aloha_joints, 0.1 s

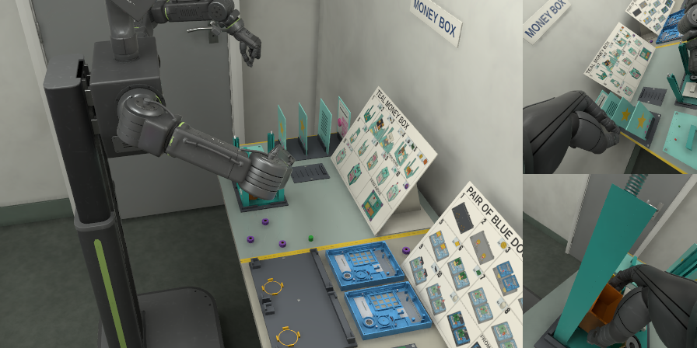R joints 69 28 -107 94 111 -37 -44, 362 21 44, -26 6 -96, -7 99 8, 57, tips 13 1 104, 21 71 105, 7 70 102, -9 34 51, -18 33 46. L joints 107 92 -97 125 92 -62 5, 423 326 319, 1 0 -100, -88 48 -1, 0, tips 10 -33 104, 16 -40 105, 5 -37 58, -8 -34 51, -18 -34 46. Torso joints 787. Base. Camera 130 -1380 1092, 15 80 -58, 98 -20 -2
[1.874, 1.604, -1.690, 2.179, 1.606, -1.079, 0.092, 0.00, 0.010, -0.033, 0.104, 0.016, -0.040, 0.105, 0.005, -0.037, 0.058, -0.008, -0.034, 0.051, -0.018, -0.034, 0.046, 1.198, 0.482, -1.869, 1.644, 1.937, -0.640, -0.776, 0.70, 0.013, 0.001, 0.104, 0.021, 0.071, 0.105, 0.007, 0.070, 0.102, -0.009, 0.034, 0.051, -0.018, 0.033, 0.046, 0.787, 0.000, 0.000, 0.000]

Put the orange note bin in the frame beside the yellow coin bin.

[1.874, 1.598, -1.691, 2.167, 1.611, -1.079, 0.085, 0.00, 0.012, -0.036, 0.104, 0.017, -0.041, 0.104, 0.005, -0.037, 0.058, -0.008, -0.034, 0.052, -0.018, -0.034, 0.046, 1.180, 0.448, -1.865, 1.581, 1.969, -0.686, -0.797, 0.85, 0.013, 0.002, 0.105, 0.019, 0.083, 0.104, 0.004, 0.085, 0.107, -0.009, 0.034, 0.052, -0.018, 0.033, 0.047, 0.786, 0.000, 0.000, 0.000]
